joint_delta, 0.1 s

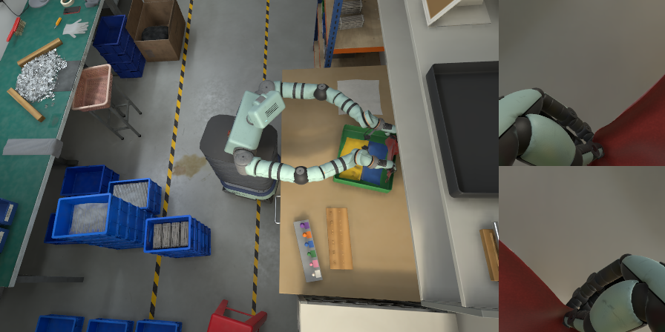R joints 117 34 -83 46 61 -51 74, 860 -86 151, 52 0 -86, 86 0 52, 0, tips 13 33 104, 18 43 103, 4 41 106. L joints 111 34 -67 47 54 -55 69, 861 100 152, 52 0 -86, -86 0 -52, 0, tips 17 -33 103, 18 -44 104, 3 -38 105. Torso joints 95. Base. Camera 503 -727 1592, -22 32 -92, 95 28 -13

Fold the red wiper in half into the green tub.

Rt504531482i498485492m500487492 Lt500472485i498518490m502511493 B500500500
